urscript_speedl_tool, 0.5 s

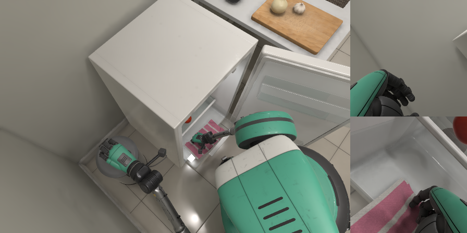R 88 1529 438, 17 98 -13, -83 21 52, 49, tips 15 4 124, 15 92 125, 6 44 74, -10 40 66, -21 39 60. L -278 833 237, -57 70 43, 56 72 -41, 20, tips 15 -29 125, 21 -64 125, 4 -64 125, -12 -65 122, -28 -68 109. Camera 1637, -4 92 39, 100 5 0

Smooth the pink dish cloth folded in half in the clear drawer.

speedl(in_tool([0.020, 0.028, -0.053, 0.00, 0.00, 0.00]), a=5) # right
rq_move(128) # right
set_thumb([0.000, 0.000, 0.000]) # right
set_index([0.000, 0.000, 0.000]) # right
set_middle([0.000, 0.000, 0.000]) # right
set_ring([0.000, 0.000, 0.000]) # right
set_little([0.000, 0.000, 0.000]) # right
speedl(in_tool([0.000, 0.000, 0.000, 0.00, 0.00, 0.00]), a=5) # left
rq_move(201) # left
set_thumb([0.000, 0.000, 0.000]) # left
set_index([0.000, 0.000, 0.000]) # left
set_middle([0.000, 0.000, 0.000]) # left
set_ring([0.000, 0.000, 0.000]) # left
set_little([0.000, 0.000, 0.000]) # left
